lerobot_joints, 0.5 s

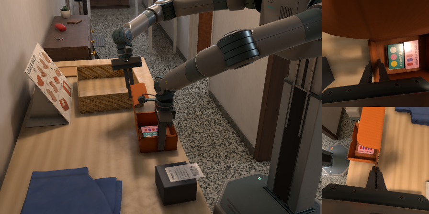R joints 74 44 -86 82 97 -68 -42, 671 -235 137, -1 37 -93, 97 -23 -10, 2. L joints 85 9 -124 79 87 -53 61, 638 25 27, 7 -2 -100, -22 -98 0, 19. Torso joints 798. Base. Camera 1075 1109 788, -33 -83 -45, -93 37 0
{"right_j1.pos": 73.5, "right_j2.pos": 43.8, "right_j3.pos": -86.2, "right_j4.pos": 82.2, "right_j5.pos": 97.3, "right_j6.pos": -68.0, "right_j7.pos": -41.9, "right_grip.pos": 2, "left_j1.pos": 85.3, "left_j2.pos": 9.3, "left_j3.pos": -123.9, "left_j4.pos": 79.4, "left_j5.pos": 87.2, "left_j6.pos": -52.8, "left_j7.pos": 60.9, "left_grip.pos": 15, "t1.pos": 797.5, "forward.pos": 0.0, "left.pos": 0.0, "turn_left.pos": 0.0}

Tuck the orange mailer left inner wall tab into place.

{"right_j1.pos": 73.5, "right_j2.pos": 43.7, "right_j3.pos": -86.1, "right_j4.pos": 82.2, "right_j5.pos": 97.5, "right_j6.pos": -68.1, "right_j7.pos": -42.0, "right_grip.pos": 0, "left_j1.pos": 85.8, "left_j2.pos": 9.7, "left_j3.pos": -123.8, "left_j4.pos": 80.1, "left_j5.pos": 87.2, "left_j6.pos": -53.1, "left_j7.pos": 60.9, "left_grip.pos": 14, "t1.pos": 797.6, "forward.pos": 0.0, "left.pos": 0.2, "turn_left.pos": 0.0}
